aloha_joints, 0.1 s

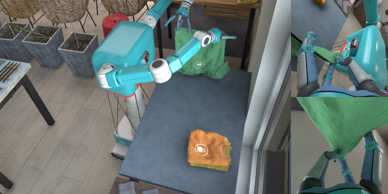R joints 108 17 -73 63 103 -29 -6, 550 220 390, 34 86 -39, 3 40 91, 0, tips 0 -6 125, 75 0 122, 0 4 127, -83 0 119. L joints 61 99 -25 125 -23 70 -40, 280 212 389, -10 -78 -61, 5 -62 78, 0, tips 0 -7 119, 76 0 122, 0 -12 126, -76 0 122. Torso joints 413. Base. Camera 791 -1125 1369, -35 57 -74, 91 41 -12
[1.063, 1.731, -0.444, 2.187, -0.396, 1.215, -0.702, 0.00, 0.000, -0.007, 0.119, 0.076, 0.000, 0.122, 0.000, -0.012, 0.126, -0.076, 0.000, 0.122, 1.883, 0.304, -1.276, 1.096, 1.800, -0.504, -0.112, 0.00, 0.000, -0.006, 0.125, 0.075, 0.000, 0.122, 0.000, 0.004, 0.127, -0.083, 0.000, 0.119, 0.413, 0.000, 0.000, 0.000]

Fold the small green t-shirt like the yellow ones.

[1.128, 1.622, -0.508, 2.255, -0.525, 1.162, -0.576, 0.00, 0.000, -0.030, 0.096, 0.076, 0.000, 0.122, 0.000, 0.034, 0.078, -0.076, 0.000, 0.122, 1.862, 0.367, -1.304, 1.170, 1.817, -0.559, -0.118, 0.00, 0.000, 0.028, 0.093, 0.075, 0.000, 0.122, 0.000, -0.047, 0.074, -0.085, 0.000, 0.117, 0.413, 0.000, 0.000, 0.000]
